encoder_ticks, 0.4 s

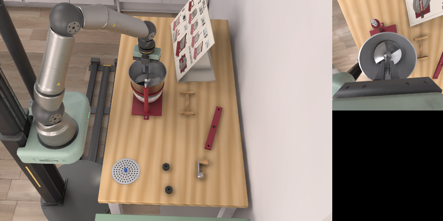R joints -39 18 0 113 0 49 -42, 392 282 191, 0 0 -100, 99 -15 0, 12. Torso joints 521. Base. Camera 464 -736 1350, 1 57 -82, 100 2 3
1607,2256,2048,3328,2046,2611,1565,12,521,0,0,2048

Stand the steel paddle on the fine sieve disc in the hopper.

1607,2257,2048,3329,2046,2608,1565,40,521,0,0,2048
